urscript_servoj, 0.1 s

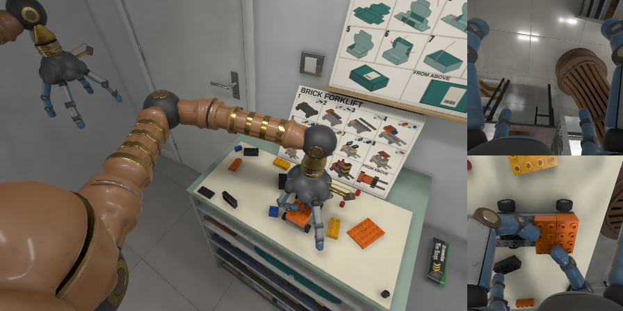R joints 13 87 97 117 95 86 -32, 272 -721 70, -1 2 -100, 14 99 2, 29, tips 0 -24 161, 132 0 168, 1 24 160, -131 0 168. L joints 3 104 -85 63 -80 101 -28, 745 -120 335, 0 0 -100, 0 -100 0, 195, tips 0 110 179, 110 0 179, 0 -110 179, -110 0 179. Torso joints 306. Base. Camera -73 -448 748, 69 -14 -71, -29 -95 -9
servoj([0.2330, 1.5108, 1.6866, 2.0334, 1.6571, 1.5038, -0.5591]) # right
rq_move(217) # right
set_thumb([0.000, -0.024, 0.161]) # right
set_index([0.132, 0.000, 0.168]) # right
set_middle([0.001, 0.024, 0.160]) # right
set_ring([-0.131, 0.000, 0.168]) # right
servoj([0.0498, 1.8155, -1.4756, 1.1079, -1.3941, 1.7616, -0.4843]) # left
rq_move(0) # left
set_thumb([0.000, 0.110, 0.179]) # left
set_index([0.110, 0.000, 0.179]) # left
set_middle([0.000, -0.110, 0.179]) # left
set_ring([-0.110, 0.000, 0.179]) # left
set_torso([0.306])
set_base([0.000, 0.000, 0.0000])

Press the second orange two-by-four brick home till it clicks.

servoj([0.2325, 1.5110, 1.6857, 2.0353, 1.6574, 1.5034, -0.5604]) # right
rq_move(212) # right
set_thumb([0.000, -0.027, 0.162]) # right
set_index([0.141, 0.000, 0.162]) # right
set_middle([0.001, 0.026, 0.161]) # right
set_ring([-0.140, 0.000, 0.161]) # right
servoj([0.0499, 1.8145, -1.4760, 1.1079, -1.3944, 1.7608, -0.4843]) # left
set_base([0.000, 0.000, -0.0001])
